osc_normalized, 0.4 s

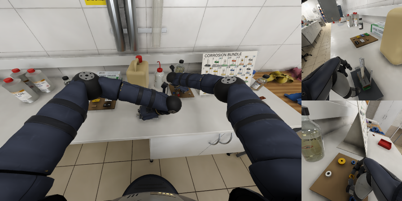R 737 -249 26, 38 1 -93, 5 -100 0, 5, tips 18 32 107, 18 60 108, 7 45 66, -10 42 58, -21 41 53. L 485 9 74, 41 1 -91, 3 -100 0, 38, tips 15 -10 125, 15 -83 126, 6 -44 74, -10 -40 66, -22 -39 60. Base. Camera 131 -2 554, 68 -2 -73, -3 -100 0

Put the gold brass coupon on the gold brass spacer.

[-0.321, 0.274, 0.326, 0.000, 0.000, 0.000, 1.00, 0.000, 0.000, 0.000, 0.000, 0.000, 0.000, 0.000, 0.000, 0.000, 0.000, 0.000, 0.000, 0.000, 0.000, 0.000, -0.037, 0.461, 0.005, 0.000, 0.000, 0.000, 0.20, 0.000, 0.000, 0.000, 0.000, 0.000, 0.000, 0.000, 0.000, 0.000, 0.000, 0.000, 0.000, 0.000, 0.000, 0.000, 0.000, 0.000, 0.000]
